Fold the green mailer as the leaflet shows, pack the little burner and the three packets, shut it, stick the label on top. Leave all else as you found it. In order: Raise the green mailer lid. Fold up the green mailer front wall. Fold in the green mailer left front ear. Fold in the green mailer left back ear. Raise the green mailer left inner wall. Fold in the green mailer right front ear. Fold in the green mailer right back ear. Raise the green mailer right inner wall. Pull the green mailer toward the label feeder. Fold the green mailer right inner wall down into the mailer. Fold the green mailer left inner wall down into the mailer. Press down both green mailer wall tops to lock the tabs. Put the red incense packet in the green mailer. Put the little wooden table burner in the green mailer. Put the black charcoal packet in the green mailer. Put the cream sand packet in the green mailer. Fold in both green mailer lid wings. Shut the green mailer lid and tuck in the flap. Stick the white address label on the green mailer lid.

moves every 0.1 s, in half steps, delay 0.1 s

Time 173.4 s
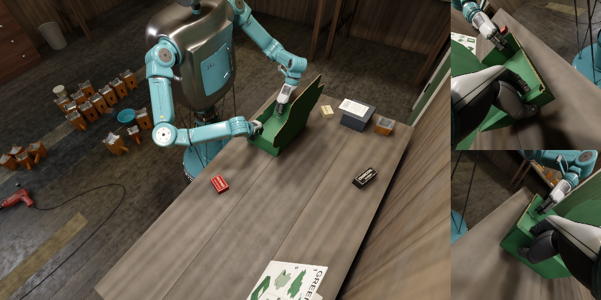C552 R511738450505600505567493574004t516539622i521557624m504559622e425693421 L550737496510598515554482582035t515477624i521429625m504425625e544705572

Rt501522491m500495498 L503506507500498500500t500493499i500504500m500503500
L503506507498498502500t500493499i500505499m500503500
L503506505t501492499i500507499m500504500
L503504505t501492498i500507498m500505499
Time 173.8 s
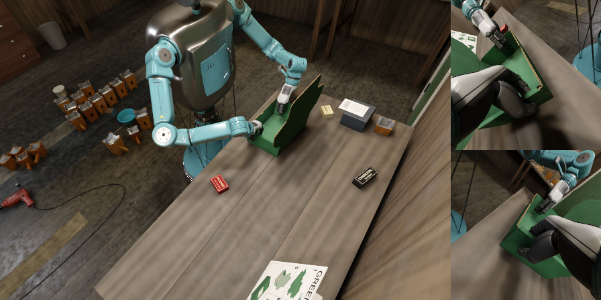C552 R511738450505600505567493574004t516539623i521557624m504559623e425693421 L550738497509599514553483583027t515472623i521432625m504429625e543705574

L503504505t501491498i500507498m500505499
Lt500491498i500508498m500505499
L502504502t500491498
L503504503502502498500t500490498i500508499m500504499
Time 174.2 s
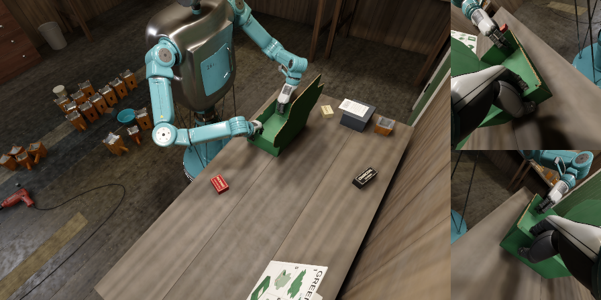C552 R511738450505600505567493574004t516540623i521557624m504559623e425693421 L551738498509599514553483583021t515469623i521435624m504432624e543705575

L503504505t501488497i499509498m500505499
L503506505502502498500t501488497i499510498m500506499
L503508505502502498500t501486496i499512497m500507498
Lt501485496
